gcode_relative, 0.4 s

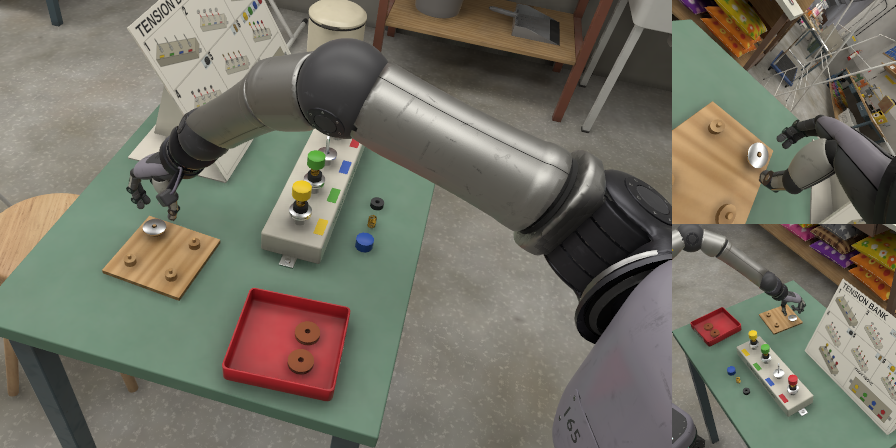R 550 -499 60, -1 -1 -100, 82 -57 0, 42, tips 12 12 104, 20 67 105, 6 67 106, -8 34 55. Base. Camera 399 200 724, -13 -70 -70, -99 9 10

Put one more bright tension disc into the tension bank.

G91 G1 X0.5 Y0.6 Z-1.0 A0.1 B-0.2 C-0.1 S42.5
